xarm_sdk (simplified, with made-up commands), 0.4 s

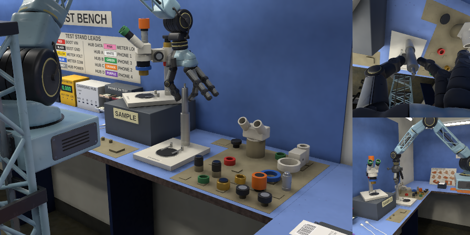R 750 22 220, 2 -7 -100, 12 -99 7, 29, tips 0 -28 175, 30 116 164, 0 25 178, -30 116 164. Base. Camera -526 -855 599, 78 56 -29, 58 -82 -2
arm.set_servo_cartesian([750.1, 21.6, 220.1, 175.8, -0.7, 6.8])
arm.set_gripper_position(164)
arm.move_thumb(0.0, -27.5, 175.3)
arm.move_index(30.3, 116.1, 164.4)
arm.move_middle(0.0, 25.2, 177.5)
arm.move_ring(-30.3, 116.1, 164.4)
base.move(0.0, 0.0, 0.0)

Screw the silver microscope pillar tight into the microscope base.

arm.set_servo_cartesian([751.4, 20.3, 220.6, 175.9, -0.4, 50.7])
arm.set_gripper_position(174)
arm.move_thumb(0.0, -28.5, 176.2)
arm.move_index(30.3, 124.1, 157.4)
arm.move_middle(0.0, 26.4, 178.5)
arm.move_ring(-30.3, 124.1, 157.4)
